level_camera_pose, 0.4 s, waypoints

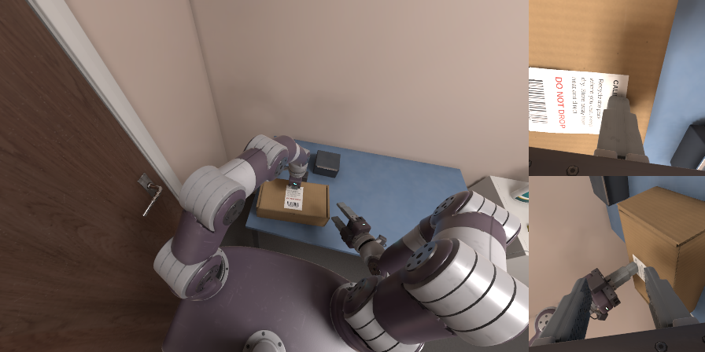R 274 687 309, -27 35 89, -10 91 -39, 58. L 136 770 473, 6 100 5, 25 -6 97, 0. Base. Camera 1683, 0 82 57, 100 0 0
R568672327473535589490591461058 L534693368506600505525494597000 B500500500

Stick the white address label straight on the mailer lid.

R584670330479544587487587453067 L534693368507600504525494597003
